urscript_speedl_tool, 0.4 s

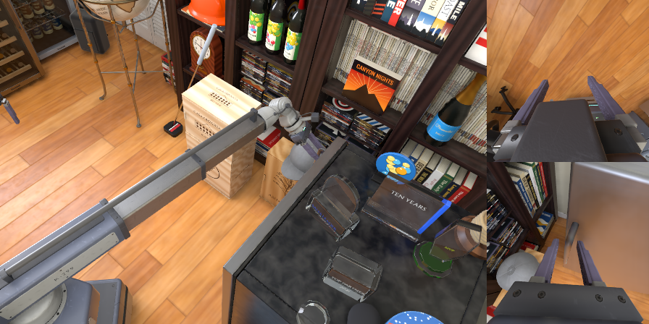R 329 963 762, 68 68 -29, -39 1 -92, 36. L -873 1039 936, 0 100 0, 99 0 10, 80. Camera 1697, 5 80 60, 100 -6 0

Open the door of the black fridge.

speedl(in_tool([0.000, 0.000, 0.000, 0.00, 0.00, 0.00]), a=5) # right
rq_move(254) # right
speedl(in_tool([0.000, 0.000, 0.000, 0.00, 0.00, 0.00]), a=5) # left
rq_move(0) # left
